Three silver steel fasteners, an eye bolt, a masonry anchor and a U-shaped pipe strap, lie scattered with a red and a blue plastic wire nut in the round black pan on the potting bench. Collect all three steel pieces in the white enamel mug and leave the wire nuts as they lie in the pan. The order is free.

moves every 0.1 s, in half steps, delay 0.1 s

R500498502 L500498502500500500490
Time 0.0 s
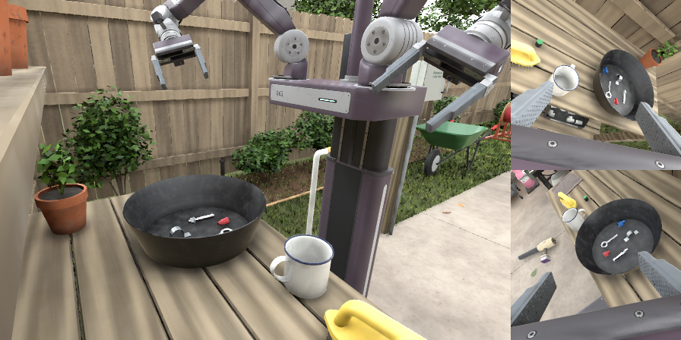C520 R451513460536564432407527476110e480435513 L562516375424564486450457575110e597420415

L492500505496508496500
L477504510491520489481
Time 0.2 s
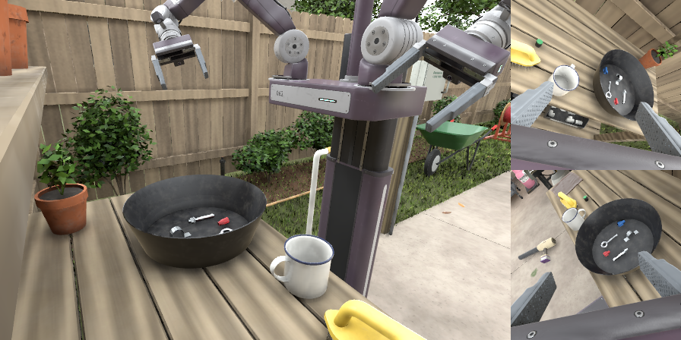C520 R451513460536564432407527476110e480435513 L562516375424564487451459577100e597420416

R500500500 L469506513487528483500
L469506515484532481492
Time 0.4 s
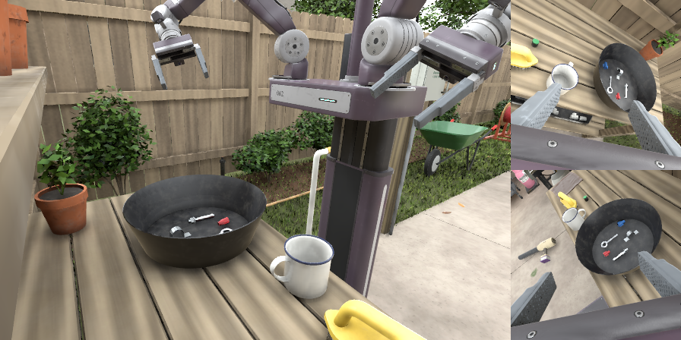C520 R451513460536564432407527476110e480435513 L559517376427568491457465583091e593419416

L473508512485532483500
L475510510485530483493
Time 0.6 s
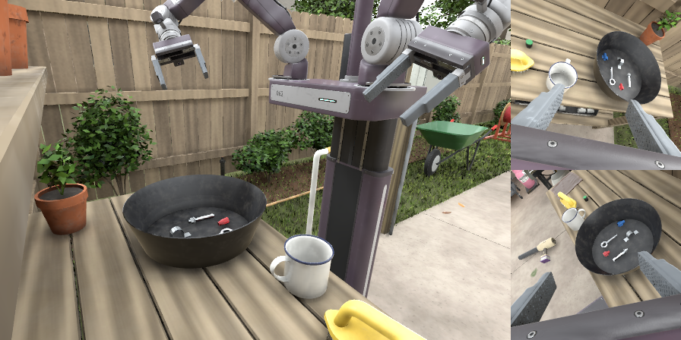C520 R451513460536564432407527476110e480435513 L555518378431573496465473590083e591418417

L477510510485530483500
L479510512483530483492
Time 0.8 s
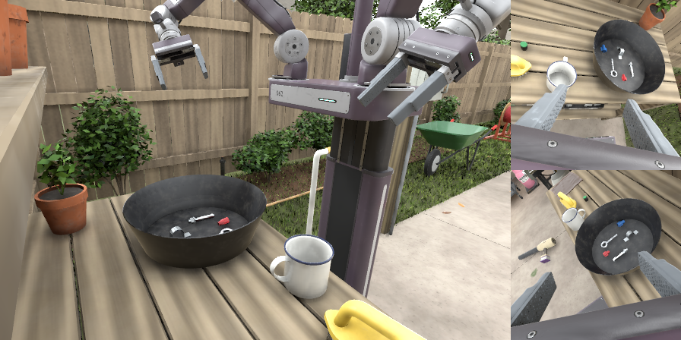C520 R451513460536564432407527476110e480435513 L553519379436577499474480595076e588417418

L479512512483532485500
L479512512485532487492
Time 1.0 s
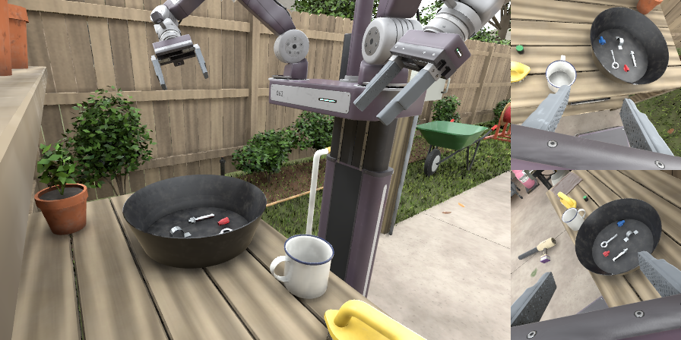C520 R451513460536564432407527476110e480435513 L550521380440580501485487598068e586417419

L479514510485532487500
L479514508485532487491
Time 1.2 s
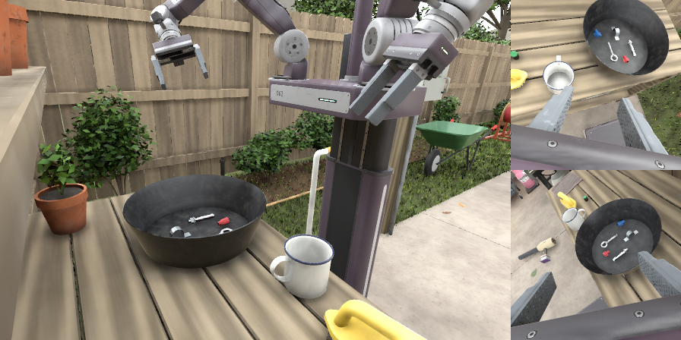C520 R451513460536564432407527476110e480435513 L548522381445583503496493600060e584417419

L477514510483532487500
L477514510483532487491
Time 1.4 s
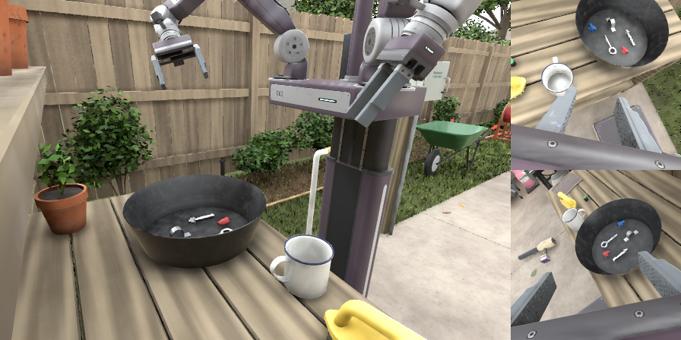C520 R451513460536564432407527476110e480435513 L545524382449586505508499600051e582417420

L479516512485532487500
L479518510485532489492
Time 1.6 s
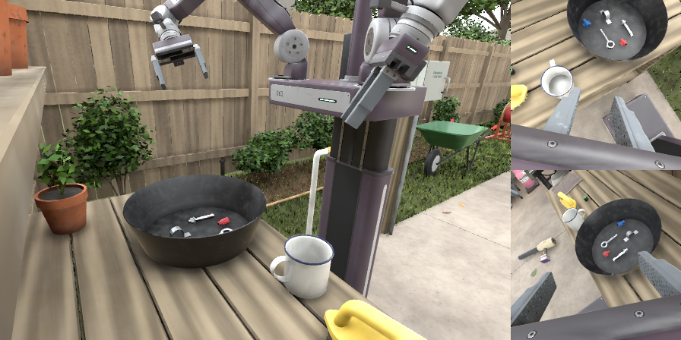C520 R451513460536564432407527476110e480435513 L543526383454589505520504598042e580417420

L479518508485532489500
L479518508485534489494
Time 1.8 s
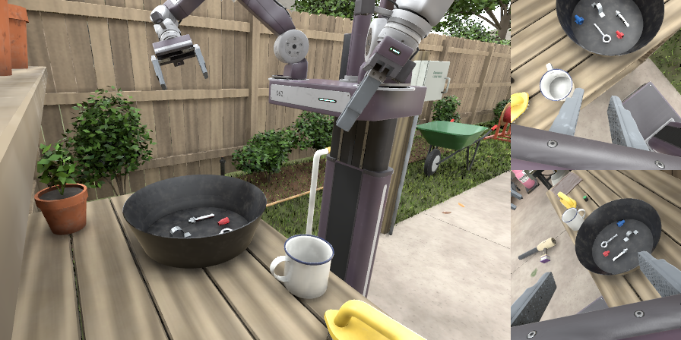C520 R451513460536564432407527476110e480435513 L540528383459591506532509594034e578417419

L479518510485534491500
L479520510483534491500
